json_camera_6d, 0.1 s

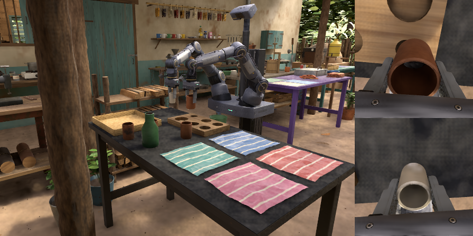R -35 -152 1806, 1 96 27, -62 -21 76, 41. L 87 -113 1648, 0 96 28, -62 -21 76, 59. Base. Camera 480, -1 -96 -27
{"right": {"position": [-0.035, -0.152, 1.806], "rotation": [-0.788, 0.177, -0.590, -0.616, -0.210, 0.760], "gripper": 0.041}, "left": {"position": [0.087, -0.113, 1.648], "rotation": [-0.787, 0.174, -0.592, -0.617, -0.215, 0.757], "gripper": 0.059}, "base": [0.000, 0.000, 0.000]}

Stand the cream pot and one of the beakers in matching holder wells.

{"right": {"position": [-0.007, -0.144, 1.774], "rotation": [-0.788, 0.176, -0.590, -0.616, -0.208, 0.760], "gripper": 0.035}, "left": {"position": [0.115, -0.104, 1.614], "rotation": [-0.787, 0.175, -0.592, -0.617, -0.212, 0.758], "gripper": 0.053}, "base": [0.000, 0.000, 0.000]}
